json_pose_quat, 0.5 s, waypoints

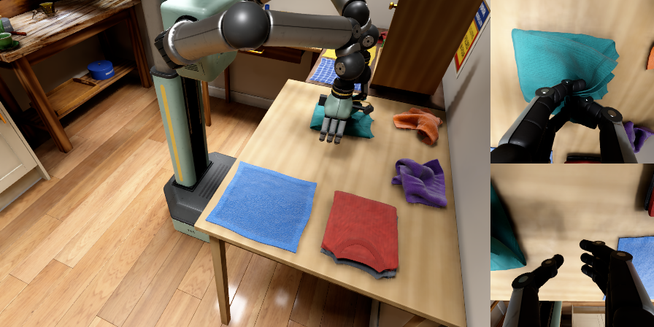R 580 -197 909, -1 0 -100, 9 -100 0, 26, tips 0 -23 145, 23 20 147, 0 21 147, -23 21 147. L 608 30 905, 4 0 -100, 100 9 4, 0, tips 0 7 143, 23 10 141, 0 -10 150, -23 11 141. Base. Camera 616 -996 1508, -27 66 -70, 92 39 1
{"right": {"position": [0.580, -0.197, 0.909], "rotation": [0.000, 0.999, 0.046, -0.005], "gripper": 0.026, "thumb": [0.000, -0.023, 0.145], "index": [0.023, 0.020, 0.147], "middle": [0.000, 0.021, 0.147], "ring": [-0.023, 0.021, 0.147]}, "left": {"position": [0.608, 0.030, 0.905], "rotation": [0.015, 0.676, 0.737, 0.012], "gripper": 0.000, "thumb": [0.000, 0.007, 0.143], "index": [0.023, 0.010, 0.141], "middle": [0.000, -0.010, 0.150], "ring": [-0.023, 0.011, 0.141]}, "base": [0.000, 0.000, 0.000]}

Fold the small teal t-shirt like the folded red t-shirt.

{"right": {"position": [0.580, -0.197, 0.910], "rotation": [-0.003, 0.999, 0.046, -0.005], "thumb": [0.000, -0.023, 0.146], "index": [0.023, 0.021, 0.147], "middle": [0.000, 0.022, 0.147]}, "left": {"position": [0.648, 0.033, 0.861], "rotation": [-0.029, 0.675, 0.736, -0.036], "thumb": [0.000, -0.010, 0.133], "middle": [0.000, 0.012, 0.140], "ring": [-0.023, 0.010, 0.141]}, "base": [-0.001, 0.000, 0.000]}
